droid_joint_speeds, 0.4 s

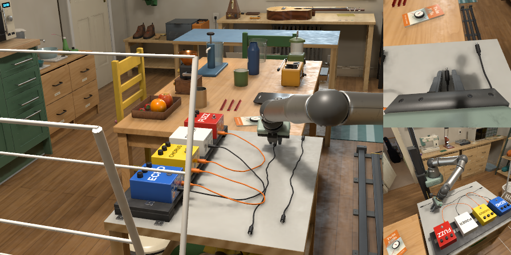R joints 43 78 -73 113 56 34 44, -149 -476 21, -67 -3 -74, -4 100 0, 23. Torso joints 487. Base. Camera 1487 -242 712, -88 -30 -36, -31 95 -4

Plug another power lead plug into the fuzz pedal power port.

[0.01, 0.01, 0.02, 0.00, 0.01, -0.02, 0.00, 0.79, 0.000, 0.000, 0.000, 0.000]
